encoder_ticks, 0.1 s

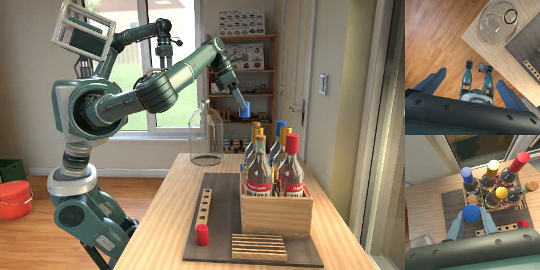R joints 120 64 -94 100 -98 98 62, 499 -381 360, 41 -22 -88, -48 -88 0, 33. L joints 154 29 -121 88 -38 99 -132, 388 151 460, 0 0 -100, 0 -100 0, 110. Torso joints 381. Base. Camera 30 -1167 509, 36 89 -26, 92 -38 -3
3418,2772,979,3189,932,3163,2751,33,3797,2373,671,3051,1620,3178,550,110,381,0,0,2048

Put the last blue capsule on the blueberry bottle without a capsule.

3409,2764,977,3161,924,3150,2731,31,3796,2373,671,3051,1620,3178,550,110,381,0,0,2048
